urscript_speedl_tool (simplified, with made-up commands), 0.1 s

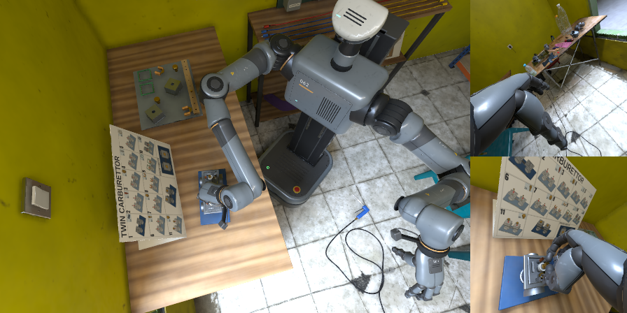R -120 946 218, -1 100 0, -89 -1 46, 0, tips 16 35 108, 25 55 109, 6 45 63, -14 43 56. L 460 826 -20, -1 100 0, -16 0 99, 96, tips 17 13 122, 29 -106 123, 6 -107 125, -18 -107 121. Base. Camera 1064, -3 92 39, 100 3 0

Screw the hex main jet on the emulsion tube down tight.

right: speedl(in_tool([0.000, 0.000, 0.000, -0.02, 0.06, -1.15]), a=5)
right: rq_move(255)
right: set_thumb([0.000, 0.000, 0.000])
right: set_index([0.000, 0.000, 0.000])
right: set_middle([0.000, 0.000, 0.000])
right: set_ring([0.000, 0.000, 0.000])
left: speedl(in_tool([0.000, 0.000, 0.000, 0.00, 0.00, 0.00]), a=5)
left: rq_move(0)
left: set_thumb([0.000, 0.000, 0.000])
left: set_index([0.000, 0.000, 0.000])
left: set_middle([0.000, 0.000, 0.000])
left: set_ring([0.000, 0.000, 0.000])
set_base([0.000, 0.000, 0.00])
